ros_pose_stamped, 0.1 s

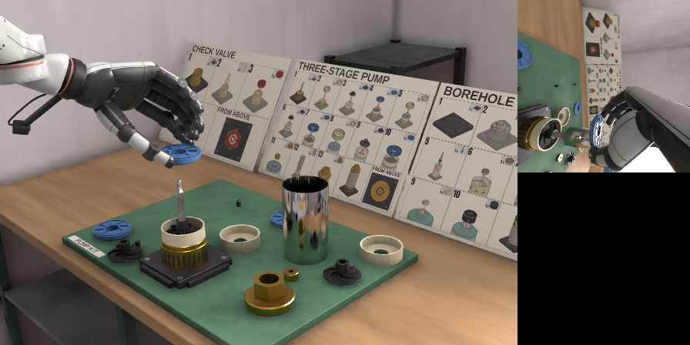R 577 147 238, 39 -63 -67, 89 45 9, 67, tips 21 22 177, 30 114 178, 5 106 177, -18 105 173, -39 108 155. Base. Camera -61 -712 594, 65 67 -36, 71 -71 -4
pose: {position: {x: 0.5767, y: 0.1474, z: 0.2378}, orientation: {x: 0.494, y: 0.770, z: -0.173, w: 0.365}}
gripper: {position: 0.0666}
thumb: {thumb_x: 0.0215, thumb_y: 0.0221, thumb_z: 0.1768}
index: {index_x: 0.0299, index_y: 0.1139, index_z: 0.1783}
middle: {middle_x: 0.0054, middle_y: 0.1062, middle_z: 0.1769}
ring: {ring_x: -0.0176, ring_y: 0.1053, ring_z: 0.1730}
little: {little_x: -0.0392, little_y: 0.1081, little_z: 0.1550}
base: {forward: 0.0000, left: 0.0000, turn_left: 0.000}

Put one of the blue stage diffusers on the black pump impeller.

pose: {position: {x: 0.5617, y: 0.1353, z: 0.2216}, orientation: {x: 0.499, y: 0.766, z: -0.186, w: 0.361}}
gripper: {position: 0.0514}
thumb: {thumb_x: 0.0229, thumb_y: 0.0324, thumb_z: 0.1758}
index: {index_x: 0.0293, index_y: 0.1029, index_z: 0.1773}
ring: {ring_x: -0.0177, ring_y: 0.1052, ring_z: 0.1730}
little: {little_x: -0.0391, little_y: 0.1080, little_z: 0.1550}
base: {forward: 0.0001, left: 0.0000, turn_left: 0.000}
